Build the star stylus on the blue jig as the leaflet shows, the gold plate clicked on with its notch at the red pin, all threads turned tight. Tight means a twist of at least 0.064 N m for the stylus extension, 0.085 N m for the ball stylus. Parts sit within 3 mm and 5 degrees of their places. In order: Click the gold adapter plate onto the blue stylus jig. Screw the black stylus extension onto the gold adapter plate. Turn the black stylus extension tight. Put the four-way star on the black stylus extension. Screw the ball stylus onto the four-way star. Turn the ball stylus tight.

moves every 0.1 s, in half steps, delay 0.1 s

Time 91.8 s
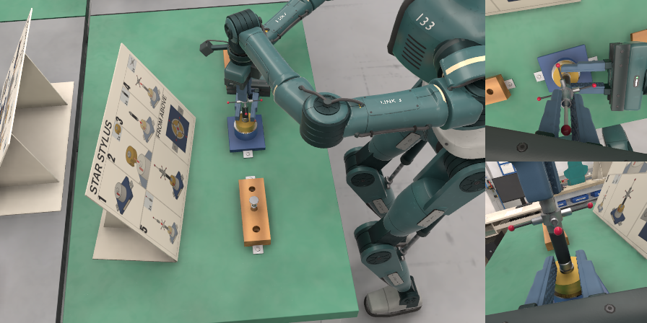C553 R494807515489516402401499511026e554785619 L494785514499600500557500582014e533732450

L498502499498524499500
hold
L499500502500500500500
hold
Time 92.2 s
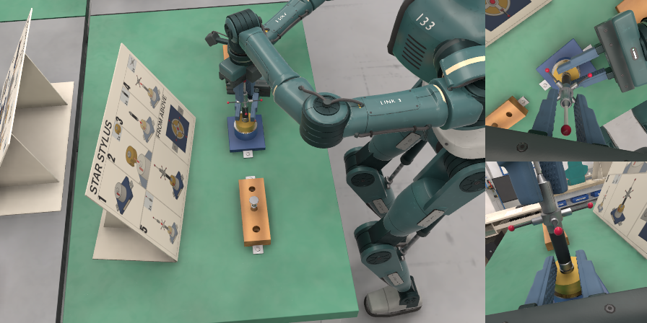C553 R494807515489516402401499511026e554785619 L494785514500600500572500569022e533732450

hold
L498502499
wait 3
R503496517507500499500 L498474499500500500540
R504478537510500498500 L498446499500498500540
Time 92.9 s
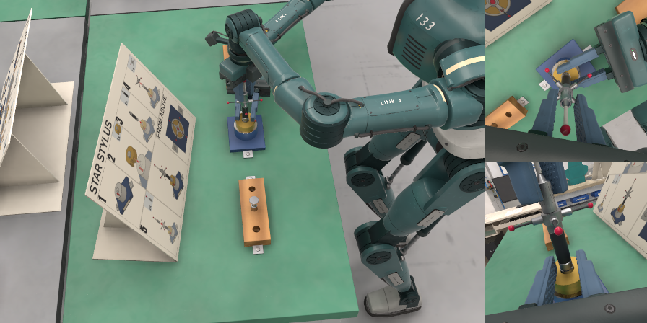C553 R494806516489518402401499511026e554784620 L494784514500600500572500570029e533731450

R503468563513500499500 L498424495500496500540
R508472582518500499540 L498416484500494500540
R510470587525500498540 L495422461500486500540
R509464585530500496540 L493434442500478500540
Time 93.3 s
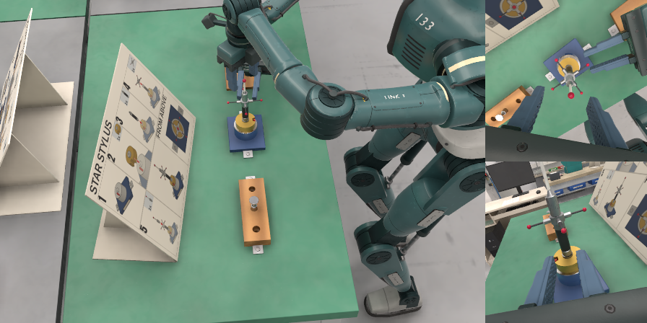C553 R496800532489531405401499511036e556771634 L493767510499600500568500574065e534723448

R508464576528498497540 L493450438498476499540
R507472562523498497540 L495462447498480499536
R504484537514500498540 L498480471501488498500
R500494511504500500540
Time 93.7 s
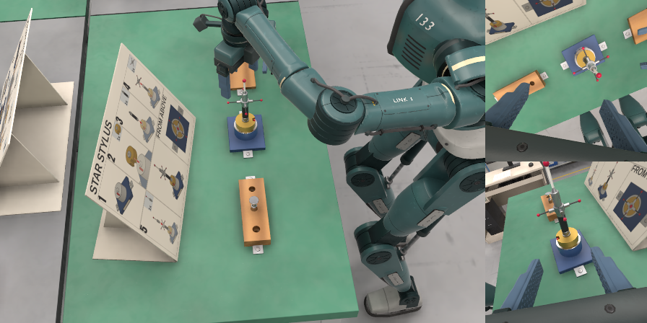C553 R497793545490546412401500512072e559759642 L492758500500600500556500583101e537719442

R500500500502500501538
R500502500500500500500
hold
hold
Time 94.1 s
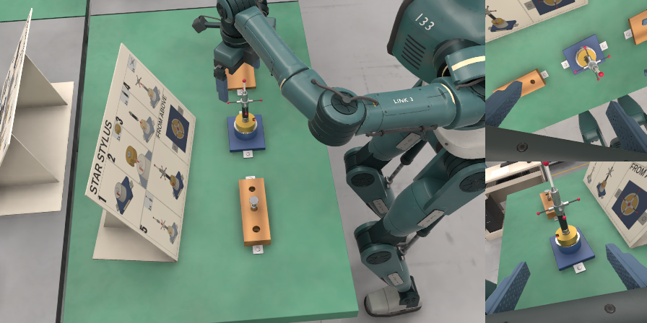C553 R497793545490547412401499511108e559759642 L492758500500600500556500583110e537719442

hold
L502500501
hold
hold
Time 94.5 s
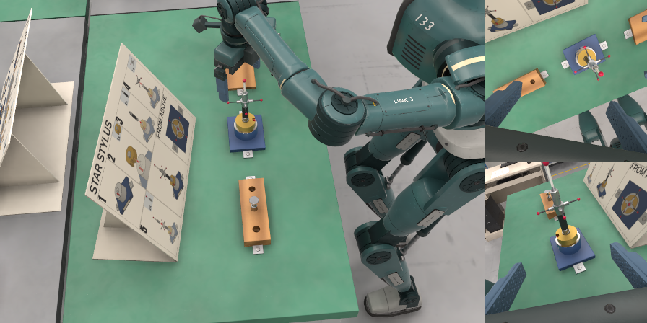C553 R497793545490547412401499511110e559759642 L492758500500600500556500583110e537719442

hold
hold
hold
hold
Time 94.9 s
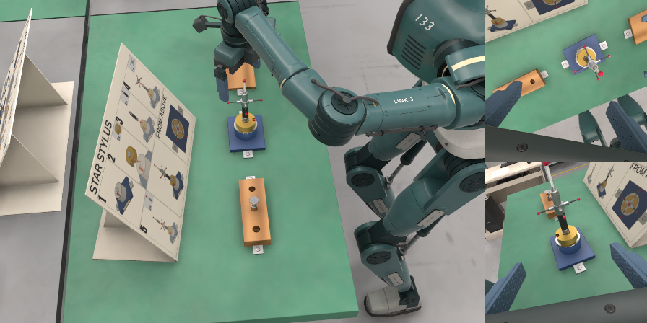C553 R497793545490547412401499511110e559759642 L492758500500600500556500583110e537719442

hold
hold
hold
hold
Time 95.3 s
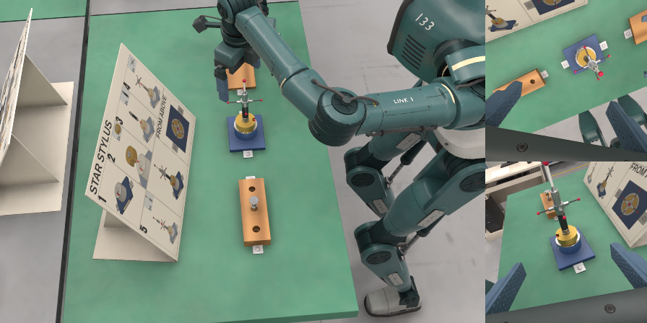C553 R497793545490547412401499511110e559759642 L492758500500600500556500583110e537719442

done
